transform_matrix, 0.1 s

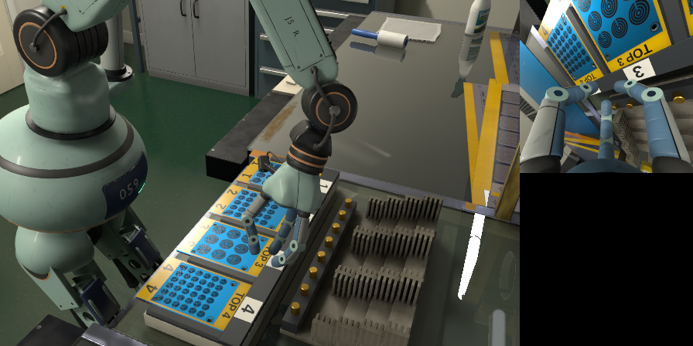R 419 -123 874, -21 -38 -90, 88 33 -34, 29, tips 0 -22 146, 19 11 147, -19 11 147. Base. Camera 613 -677 1428, -29 77 -57, 93 36 1
matrix: -0.423 0.882 -0.208 0.419 0.866 0.326 -0.379 -0.123 -0.266 -0.340 -0.902 0.874; gripper: 0.029; thumb: 0.000 -0.022 0.146; index: 0.019 0.011 0.147; middle: -0.019 0.011 0.147
base: 0.000 0.000 0.000

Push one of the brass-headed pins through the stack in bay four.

matrix: -0.221 0.966 -0.136 0.451 0.959 0.191 -0.208 -0.151 -0.175 -0.177 -0.968 0.869; middle: -0.020 0.011 0.147
